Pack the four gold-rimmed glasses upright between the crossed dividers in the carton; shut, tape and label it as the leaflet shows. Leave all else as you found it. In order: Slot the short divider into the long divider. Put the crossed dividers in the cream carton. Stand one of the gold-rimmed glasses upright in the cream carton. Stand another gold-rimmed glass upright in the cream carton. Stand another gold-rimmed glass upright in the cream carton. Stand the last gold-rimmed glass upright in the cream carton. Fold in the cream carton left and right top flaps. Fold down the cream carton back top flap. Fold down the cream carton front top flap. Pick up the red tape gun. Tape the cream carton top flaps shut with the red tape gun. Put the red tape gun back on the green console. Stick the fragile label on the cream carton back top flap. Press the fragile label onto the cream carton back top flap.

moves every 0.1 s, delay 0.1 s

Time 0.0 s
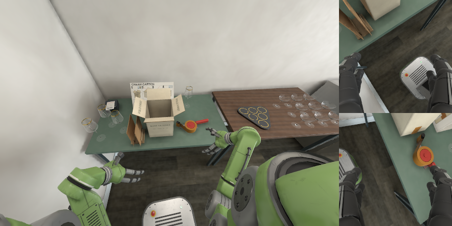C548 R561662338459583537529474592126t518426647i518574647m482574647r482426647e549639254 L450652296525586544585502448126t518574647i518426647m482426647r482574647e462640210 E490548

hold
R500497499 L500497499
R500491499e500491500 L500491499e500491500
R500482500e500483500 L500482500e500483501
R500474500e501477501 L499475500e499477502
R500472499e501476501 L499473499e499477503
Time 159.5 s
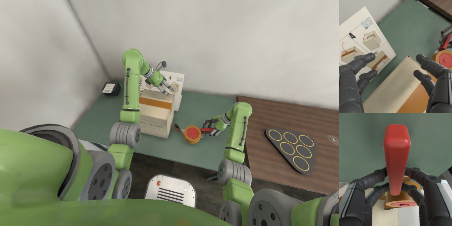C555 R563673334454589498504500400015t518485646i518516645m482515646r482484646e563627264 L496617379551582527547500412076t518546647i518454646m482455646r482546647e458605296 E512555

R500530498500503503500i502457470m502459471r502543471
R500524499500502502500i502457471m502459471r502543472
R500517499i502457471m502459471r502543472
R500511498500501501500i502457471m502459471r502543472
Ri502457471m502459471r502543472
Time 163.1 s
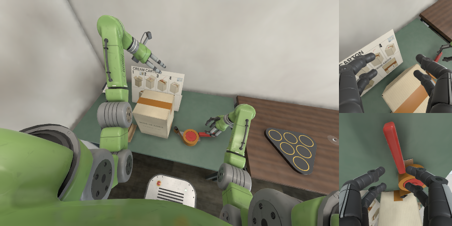C555 R567669337461591512466498406038t518473646i518527646m482527646r482473646e563629259 L485587393555576536559495419076t518546647i518454646m482455646r482546647e453587307 E512555

R511466525503536498500 L548457484506488497500e527496492
R510465530505537499500 L551462470507488498500
R508466533506537501500 L547470463506489498500
R505466535507536503500 L542475461506489498500
R501468535507536505500 L532482467505491497500
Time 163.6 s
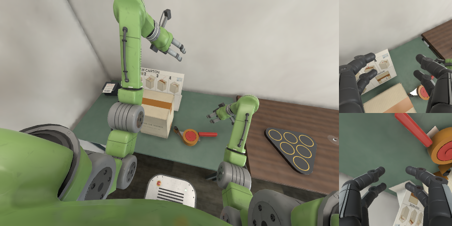C555 R572652353480590538416504446038t518473646i518527646m482527646r482473646e561626261 L507567383549569554574499433076t518546647i518454646m482455646r482546647e464583303 E512555

R498471535508536506500 L521489477504493497500
R494473533509535508500 L511495488502496498500
R491474533510534510500 L504498495
R488477531510534511500
R486478529511533512500
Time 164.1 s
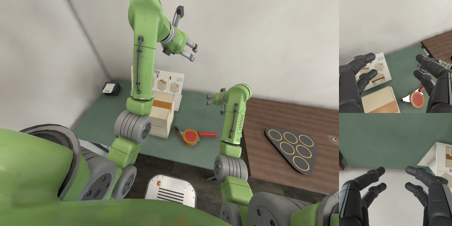C555 R571637371498582557400494505038t518473646i518527646m482527646r482473646e559623268 L516563375546564561580500440076t518546647i518454646m482455646r482546647e471586295 E512555

R484480526512533513500
R482481524513532515500
R480483522514531516500
R478483521515530516500
R477484519517529517500
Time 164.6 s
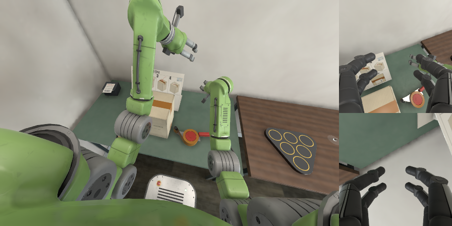C555 R563628385516570570423465553038t518473646i518527646m482527646r482473646e553620273 L516563375546564561580500440076t518546647i518454646m482455646r482546647e471586295 E512555

R475485516518527518500
R474487513519526519500
R473486511520525520500
R471487509521524520500
R470487506522522520500
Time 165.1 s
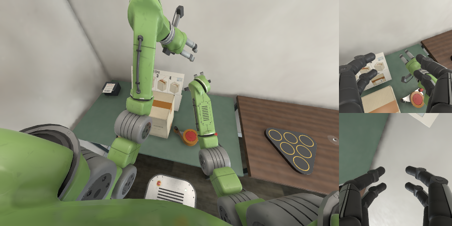C555 R548619394532552579475424560038t518473646i518527646m482527646r482473646e543620276 L516563375546565561580500440076t518546647i518454646m482455646r482546647e471586295 E512555

R470489503522519520500
R473490500521517519500
R478491498518513515500
R484493497513508510500
R492497497507504506500
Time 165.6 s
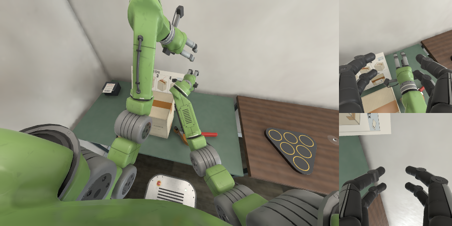C555 R536614395541536584512407534038t518473646i518527646m482527646r482473646e536622276 L516563375546564561580500440076t518546647i518454646m482455646r482546647e471586295 E512555

hold
R500499499
hold
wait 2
R501499499501500500500
L501500498
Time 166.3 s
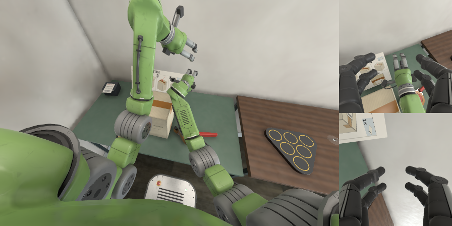C555 R535614394542535584515406531038t518473646i518527646m482527646r482473646e535622276 L516563375546564561580500440076t518546647i518454646m482455646r482546647e471586295 E512555

L502500498
R501499498
hold
L500499499
hold
B501505503
B502513508
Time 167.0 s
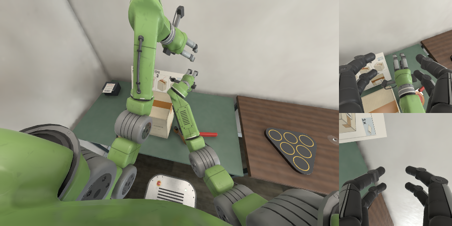C555 R536614394542534584515406531038t518473646i518527646m482527646r482473646e535622275 L516563375546564561580500440076t518546647i518454646m482455646r482546647e471586295 E512555

B504522513
B506531518
B507539524
B508547528
B509553532
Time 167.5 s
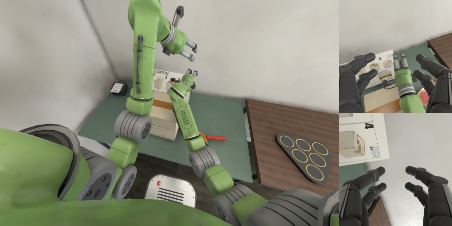C555 R535614395542534584515406531038t518473646i518527646m482527646r482473646e534622276 L516563375546565561580500440076t518546647i518454646m482455646r482546647e470586296 E512555

B510558535
B510562538
B511566540
B511568541
B511569542
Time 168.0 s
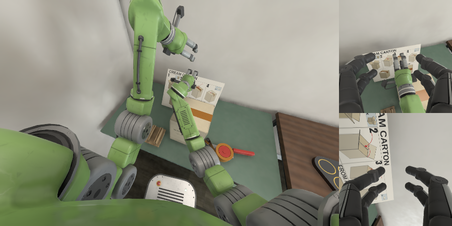C555 R535614394542534584515406531038t518473646i518527646m482527646r482473646e535622275 L516563375546565561580500440076t518546647i518454646m482455646r482546647e471586295 E512555

B511568541
B511567540
B510563538
B510560536
B509554533
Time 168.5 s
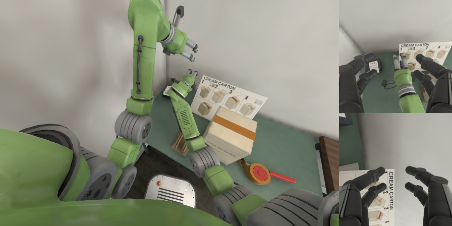C555 R536614394542534584515406531038t518473646i518527646m482527646r482473646e532622276 L516563374546564561580500440076t518546647i518454646m482455646r482546647e468586295 E512555

B508548529
B507541525
B506534521
B505525516
B503516510
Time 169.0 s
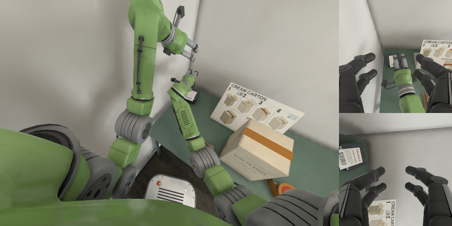C555 R536614394542534584515406531038t518473646i518527646m482527646r482473646e537622275 L517563374546564561580500440076t518546647i518454646m482455646r482546647e473586295 E512555

B502507504
hold
hold
hold
hold
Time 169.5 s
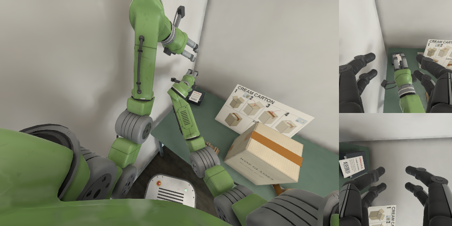C555 R536614394542534584515406531038t518473646i518527646m482527646r482473646e535622275 L517563375546565561580500440076t518546647i518454646m482455646r482546647e472586295 E512555

hold
E493500
E470500
L502499498 E438500
E406500
